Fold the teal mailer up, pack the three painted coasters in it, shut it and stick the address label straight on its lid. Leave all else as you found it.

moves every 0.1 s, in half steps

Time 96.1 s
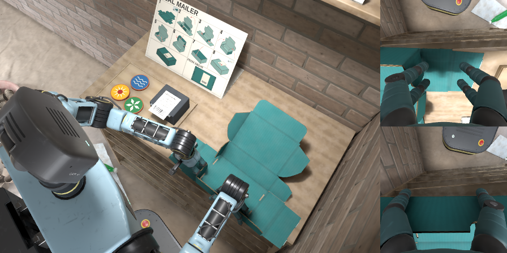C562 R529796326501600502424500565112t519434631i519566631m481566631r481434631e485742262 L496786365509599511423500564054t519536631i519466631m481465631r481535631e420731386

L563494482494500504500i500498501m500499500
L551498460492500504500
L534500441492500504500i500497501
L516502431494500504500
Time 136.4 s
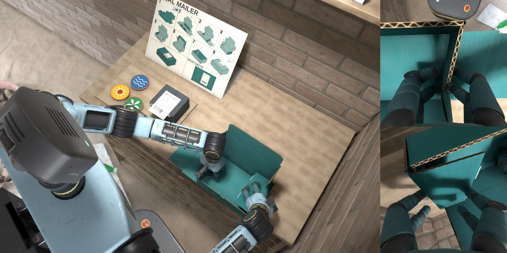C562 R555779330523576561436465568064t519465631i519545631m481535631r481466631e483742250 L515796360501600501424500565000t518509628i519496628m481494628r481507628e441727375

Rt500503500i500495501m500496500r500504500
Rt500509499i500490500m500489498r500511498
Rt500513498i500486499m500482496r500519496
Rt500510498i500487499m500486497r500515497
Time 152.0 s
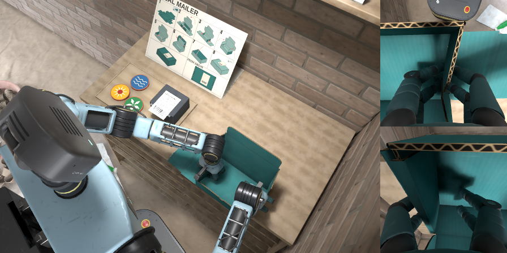C562 R554791332530592524422509562052t519466631i519534631m481533631r481466631e502737251 L514796358501600500424500565000t518509628i519496628m481494628r481507628e440728375

L490520490
hold
L492520496
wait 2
R496508494
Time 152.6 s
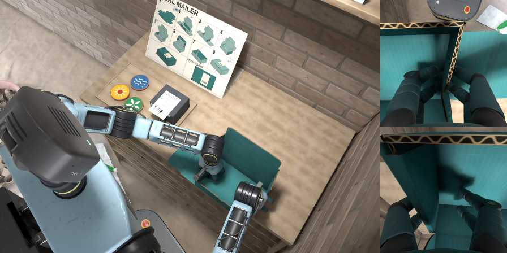C562 R554791332530592524422509562052t519466631i519534631m481533631r481466631e502737251 L513796358501600500424500565000t518509628i519496628m481494628r481507628e440728375

R492516490500502500500
R487522484
R487522484
R489520484500502500500
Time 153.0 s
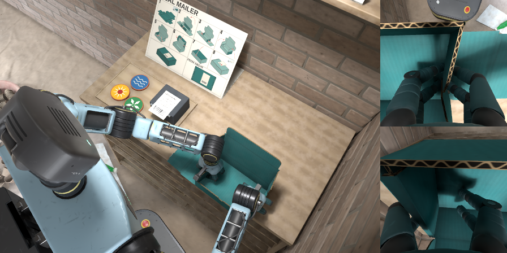C562 R553792331530592525422509562051t519466631i519533630m481533631r481466631e501737250 L513796358501600500424500565000t518509628i519496628m481494628r481507628e440728375

hold
hold
Ri500503502
Ri500504503
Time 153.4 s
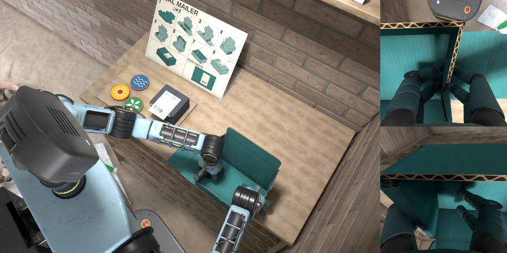C562 R552793331530592526423507564050t519466631i519532630m481533631r481466631e501738249 L513796358501600500424501565000t518509628i519496628m481494628r481507628e440728375

hold
L492518496t501483491i500525482m500527482r500472482
Ri500505503 L492514496t501484492i500524484m500526483r500473483
L492510496t501489495i500517489m500519489r500480489
Ri500506503 L492506496t501492497i500512493m500514493r500485493
L494502496t500496499i500507497m500507497r500492497
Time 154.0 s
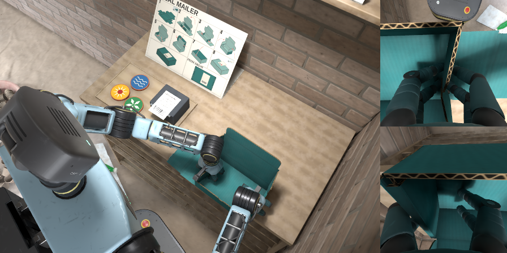C562 R552793330529592526423507563050t519466631i519532631m481533631r481466631e501738249 L513796358501600500424501565000t518509628i519495628m481494628r481507628e439728375

Ri500506502 L494500498t499500500i500501500m500501500r500499500
L494496500t500502500i500499500m500498500r500502500
Ri500507502 L492490502t500503500i500497500m500497500r500504500
L490484506t500500499i500500499m500500499r500500499
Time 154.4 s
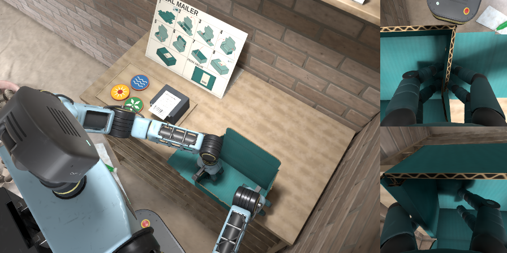C562 R552792330529592526423507563050t519466631i519533631m481533631r481466631e501738249 L512795358501600500424501565003t518512629i519493629m481491629r481510629e439728375

L490482508t500502499i500498499m500499499r500501499
L490470508502498498500t500508501i500489501m500490501r500509501
Ri500508502 L490452506508498494500t501510502i500486502m500488502r500511502
L490432506514496492500t501510502i500485502m500486502r500513502
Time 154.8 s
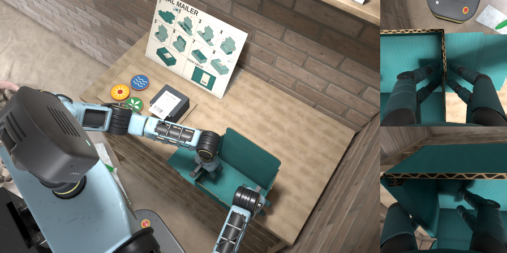C562 R552792330529592526423507563051t519466631i519533631m481533631r481466631e501738249 L510789359503600502424501565020t518519630i519483629m481483630r481518630e436729378

L488420506518496487500t500507502i500489502
L468428511520496485500t500505501m500493501r500506501
L435452522521498483500i500496501e431504548
Ri500509501 L405478525525498481500t500500501i500500501m500499500r500501500
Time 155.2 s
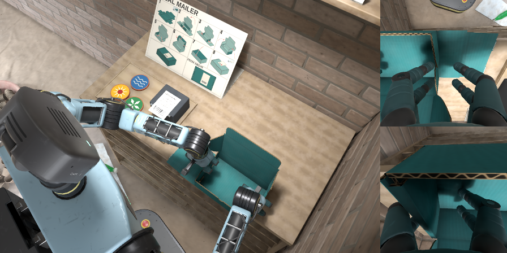C562 R553792330529592526423506563051t519466631i519533631m481533631r481466631e501738249 L504778362512598514422501563034t518525631i519475631m481475631r481525631e430729384

R496520496 L389500520527498479500t500499500
L390514507529500479500t500498499i500504499m500504499r500496499
L406520495527500481500t500490497i500515495m500515496r500485496
L421522484525500481500t500496500i500505499m500504500r500496500
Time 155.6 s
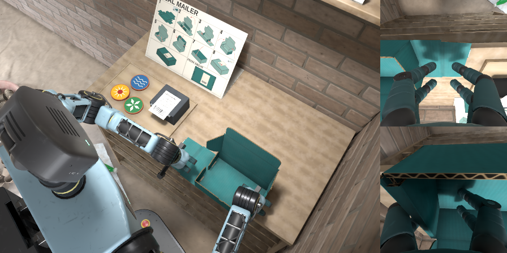C562 R552793330529592526423507563051t519466631i519533631m481533631r481466631e501738249 L487780364524593529422501563021t518520630i519483629m481482629r481518629e412730390

Ri500510502 L431522478525500481500t500497501i500502501m500502501r500498501
L445518480520500485500t500497500i500506499m500506499r500494499
Ri500510502 L466510487514500490500t500501501i500498501m500498501r500502501
Ri500511502 Lt500500501m500498501r500502501
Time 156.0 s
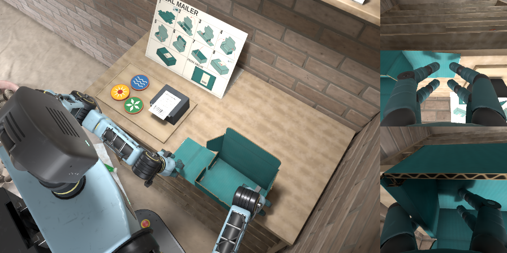C562 R552793330529592526423507563051t519466631i519533631m481533631r481466631e501738249 L479782362532587538422501563017t518518631i519485630m481484630r481516630e404731390

hold
Lm500498501
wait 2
Ri500512502
L502500498
hold
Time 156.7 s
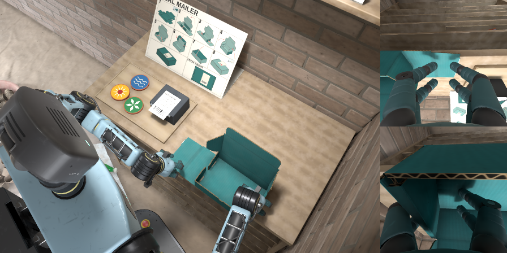C562 R553793330529592526423507563051t519466631i519533631m481533631r481466631e501738249 L479782362532586539422500563021t518519632i519481631m481481631r481519631e403731390

hold
Ri500512502
hold
Ri500513502
hold
L498504496t500498499r500499500
L482526485506498496500t500495498i500505499m500506498r500494498
L461552471512498490500t500496500i500504501m500504500r500496500
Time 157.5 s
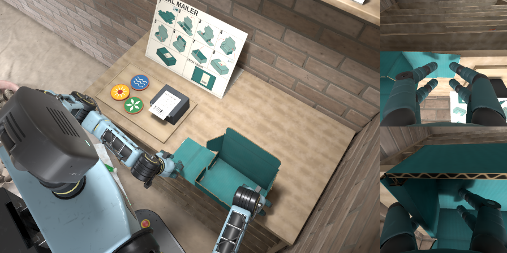C562 R553792330529592526423507563051t519466631i519533631m481533631r481466631e501738249 L478783361532586540422500563019t518517631i519482631m481482631r481518631e403731389

Ri500513502 L453574467518498485500t500494498i500509497m500509497r500491497
L457586471521498483500t500499501i500502501m500502501r500499501
L471592483521500483500t500496499i500506498m500506498r500494498
L488592496521500483500t500502501i500497501m500497501r500503501
